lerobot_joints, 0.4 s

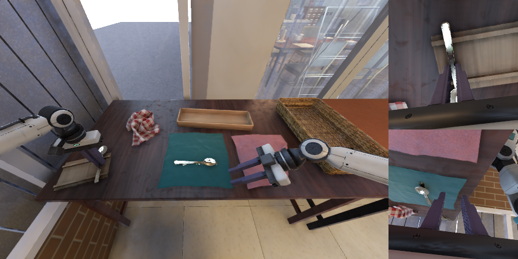R joints 62 71 -87 112 121 -44 -73, 378 -150 56, 1 75 -66, -100 2 0, 34. L joints 60 65 -69 89 79 -84 38, 461 421 21, -1 -1 -100, -28 96 0, 11. Torso joints 360. Base. Head 0 45. Camera 152 0 532, 71 0 -70, 0 -100 0
{"right_j1.pos": 61.6, "right_j2.pos": 70.6, "right_j3.pos": -87.1, "right_j4.pos": 111.9, "right_j5.pos": 121.1, "right_j6.pos": -44.4, "right_j7.pos": -73.3, "right_grip.pos": 27, "left_j1.pos": 60.4, "left_j2.pos": 65.4, "left_j3.pos": -69.2, "left_j4.pos": 88.9, "left_j5.pos": 78.7, "left_j6.pos": -83.8, "left_j7.pos": 38.2, "left_grip.pos": 8, "t1.pos": 360.0, "forward.pos": 0.0, "left.pos": 0.0, "turn_left.pos": 0.0, "pan.pos": -0.1, "tilt.pos": 44.6}

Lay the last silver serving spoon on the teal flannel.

{"right_j1.pos": 61.5, "right_j2.pos": 70.7, "right_j3.pos": -87.1, "right_j4.pos": 111.9, "right_j5.pos": 121.1, "right_j6.pos": -44.4, "right_j7.pos": -73.3, "right_grip.pos": 27, "left_j1.pos": 61.7, "left_j2.pos": 65.7, "left_j3.pos": -69.7, "left_j4.pos": 89.4, "left_j5.pos": 79.2, "left_j6.pos": -84.5, "left_j7.pos": 38.3, "left_grip.pos": 0, "t1.pos": 360.0, "forward.pos": 0.0, "left.pos": 0.0, "turn_left.pos": 0.0, "pan.pos": -0.1, "tilt.pos": 44.6}
